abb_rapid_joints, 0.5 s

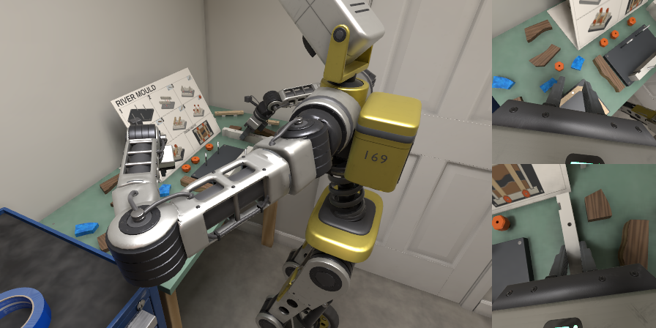R joints 27 69 -48 117 -140 58 47, 454 -310 22, 55 3 -84, 6 -100 0, 22. L joints 73 73 -77 121 -98 54 3, 448 213 147, 41 -42 -81, -71 -70 0, 35. Torso joints 454. Base. Camera -71 671 614, 39 -74 -55, -88 -48 2
T_ROB_R: MoveAbsJ [27.1,68.5,-48.3,116.9,-140.0,57.7,47.2], vmax, fine, tool0;
T_ROB_R: g_MoveTo 22.4;
T_ROB_L: MoveAbsJ [73.0,72.6,-77.4,121.1,-98.0,53.6,3.4], vmax, fine, tool0;
T_ROB_L: g_MoveTo 34.6;
Set_torso [454.0];
Set_base [0.0,0.0,0.0];

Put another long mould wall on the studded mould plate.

T_ROB_R: MoveAbsJ [35.7,68.8,-46.4,120.4,-123.7,61.3,27.2], vmax, fine, tool0;
T_ROB_R: g_MoveTo 0.1;
